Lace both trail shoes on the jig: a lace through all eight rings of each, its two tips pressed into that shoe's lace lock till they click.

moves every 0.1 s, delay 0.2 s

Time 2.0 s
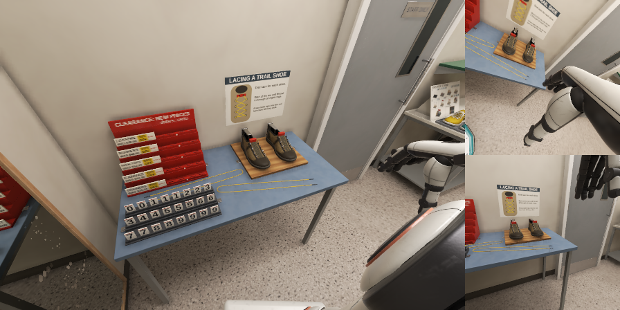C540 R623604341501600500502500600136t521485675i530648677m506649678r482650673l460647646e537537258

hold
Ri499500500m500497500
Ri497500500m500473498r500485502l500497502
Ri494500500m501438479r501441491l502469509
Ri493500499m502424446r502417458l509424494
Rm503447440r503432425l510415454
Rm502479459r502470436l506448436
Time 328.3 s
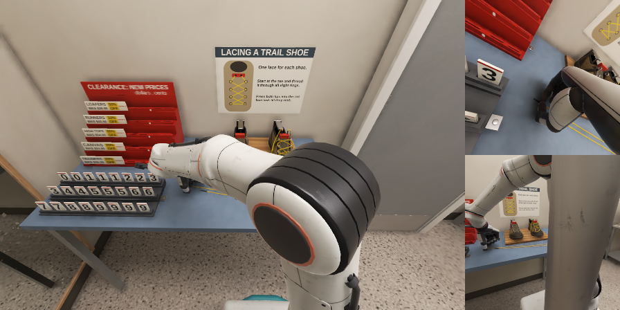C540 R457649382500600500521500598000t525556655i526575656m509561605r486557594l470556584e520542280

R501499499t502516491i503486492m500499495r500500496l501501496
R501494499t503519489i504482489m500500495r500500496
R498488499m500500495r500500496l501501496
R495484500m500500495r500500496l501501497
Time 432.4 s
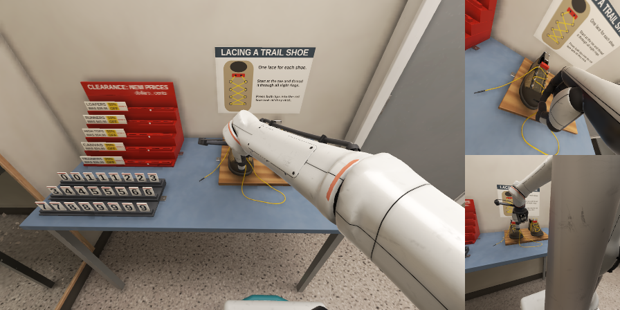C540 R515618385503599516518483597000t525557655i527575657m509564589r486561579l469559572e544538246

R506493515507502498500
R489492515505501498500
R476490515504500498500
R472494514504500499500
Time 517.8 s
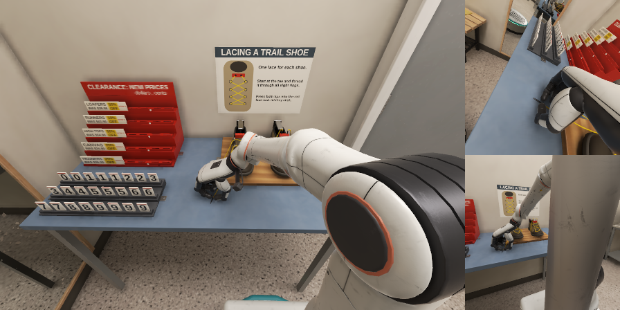C540 R482650366500600500404500528000t524553655i527580656m509562605r486557594l469556584e537538273

Rt500503500i500496501
Rt500504500
Rt500503498i500497499
Rt502510494i502491494m500500496r500500497l501500497
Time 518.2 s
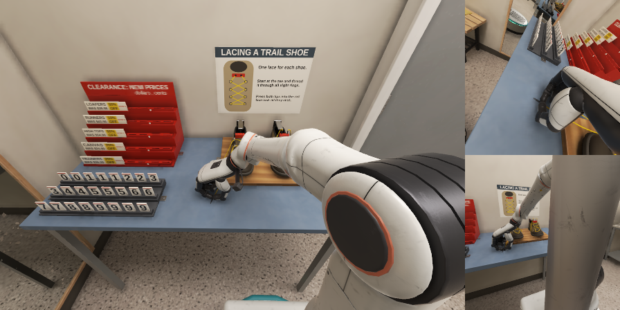C540 R482650366500600500404500528000t524556655i527575656m509561605r486557594l469556584e537538273

Rt503518490i503483490r500500496l501501496
Rt503520489i503482489m500500495r500500496
R501500499i503482489m500500495r500500496l501501496
R501497499r500500496
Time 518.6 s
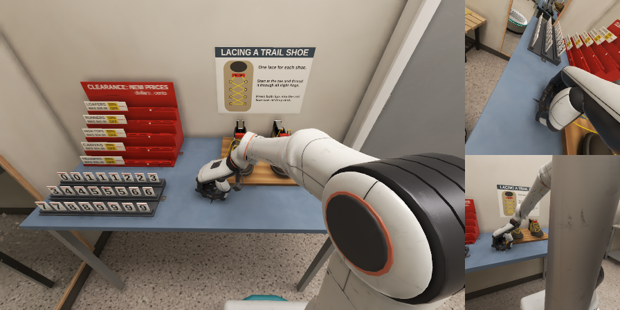C540 R482650366500600500404500528000t525557654i528575656m509562601r486557590l470556581e537538273

R501493499m500500496r500501496l500501497
R500488497m500500496r500501496l500501497
R499485494
R499490496m500500496r499501496l500501497
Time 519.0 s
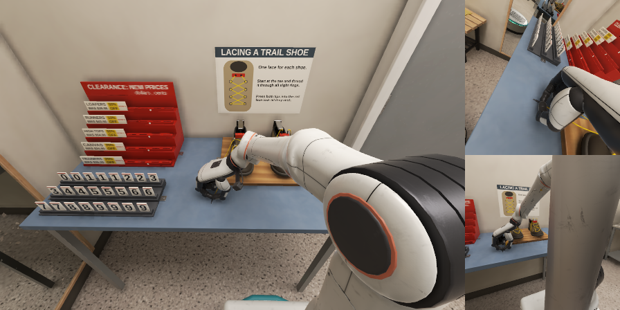C540 R482648366500600500404500528000t524558654i526575656m509562596r486558586l470558577e537538271

hold
R501500500m500501497r499501497l500501498
hold
R501497499501503500500m500502498r500502498
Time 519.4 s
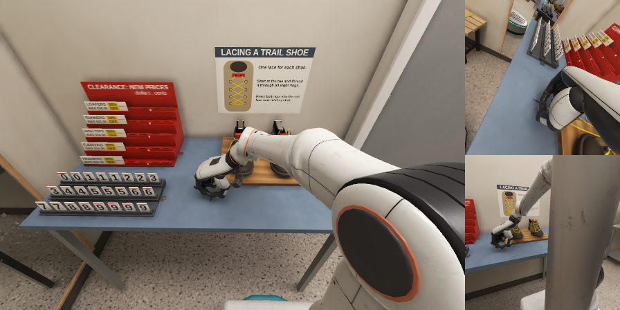C540 R481645365500600500404500528000t524558654i526575656m509562591r486558581l469559574e538538270

R501489498505513501500
R500481496509522501500
R494474493507520502500
R486469491503513502500
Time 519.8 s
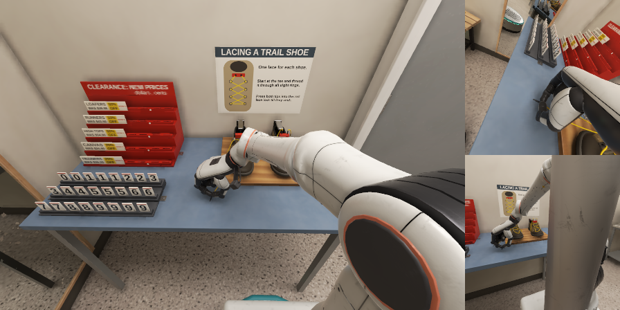C540 R481642365500600505409498541000t524558654i526575656m509564589r486560580l469559573e540537259

R477462488499506502500
R471456485496501503500
R467452483495500504500
R468453484494499504500
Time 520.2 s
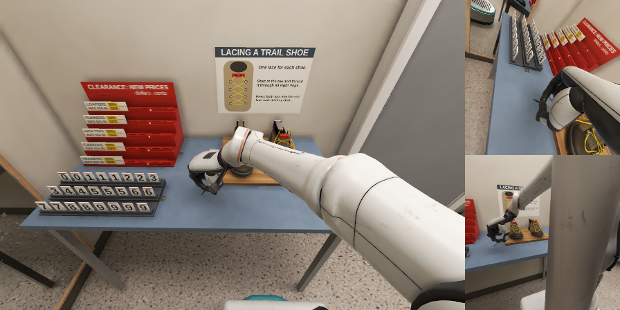C540 R473627361497600508417494556000t524558654i526575656m509564589r486560580l469559573e544538250

R471458486494499504500
R477465489495501504500
R487478496496507503500
R495487503496513502500
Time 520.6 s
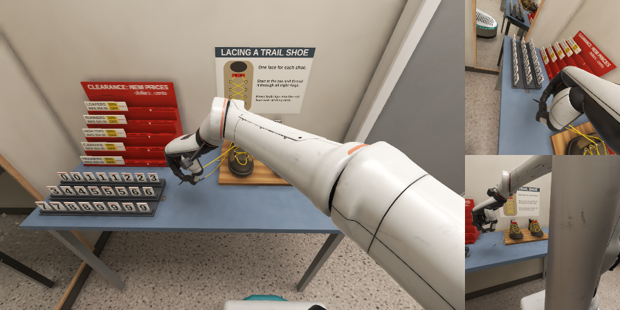C540 R460608354492600500418493556000t524558654i526575656m509564589r486560580l469559573e546538250

R502495511497520501500
R507499516497526500500
R509501517497529500500
R509502517497529500500
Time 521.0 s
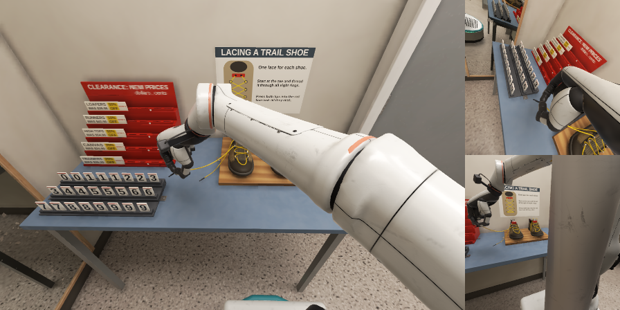C540 R458603356490599497434495575000t524558654i526575656m509564589r486560580l469559573e546538250

R509501517498529499500
R510501519498531499500
R510502520498533499500
R511502522497536500500
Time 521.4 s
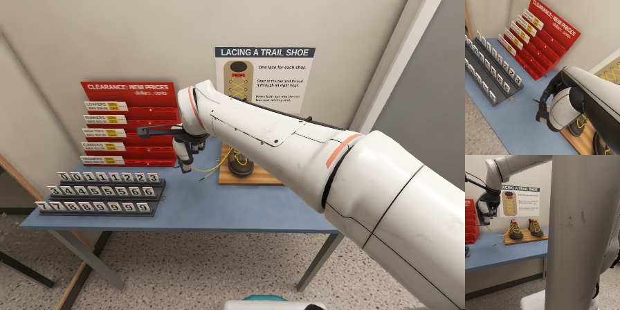C540 R462604364487599497474500597000t524558654i526575656m509564589r486560580l469559573e544537253

R512502525497541502500
R513503526499544504500
R514503528500547506500
R513503527502547508500
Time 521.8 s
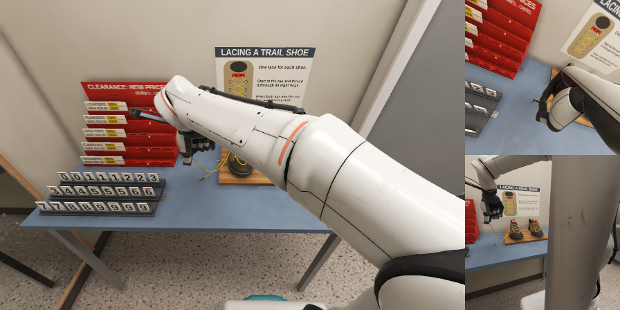C540 R466604375481598501532505595000t524558654i526575656m509564589r486560580l469559573e537537263

R513504527503548509500
R512504527503548510500
R512504528502548512500
R512504529500546515500
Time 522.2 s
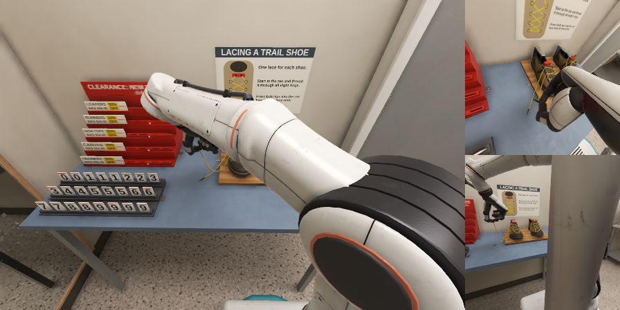C540 R471605388474594521586513550000t524558654i526575656m509564589r486560580l469559573e526540276

R513504530499545519500
R513503530498544522500
R513502529497542525500
R512502529497539528500
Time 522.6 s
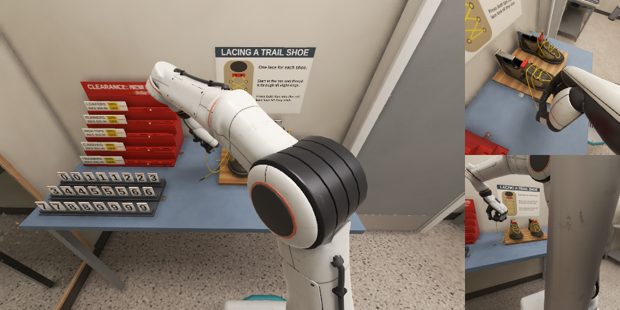C540 R476606402472587541591537484000t524558654i526575656m509564589r486560580l469559573e519546293

R513501528497537528500
R513500525498534526500
R514498520499529522500
R518496513499524517500
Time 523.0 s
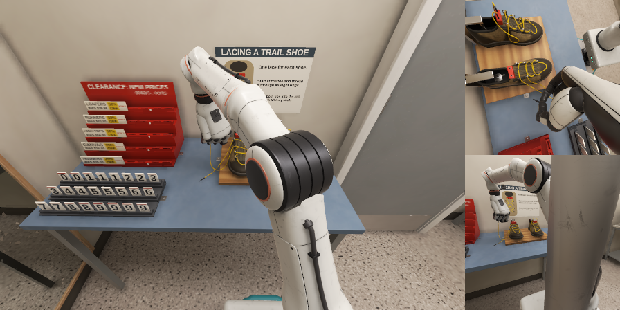C540 R481607415469577556545564438000t524558654i526575656m509564589r486560580l469559573e522551304

R524493506499518512500
R530491500499512506500
R535490496498510502500
R537491494497510501500
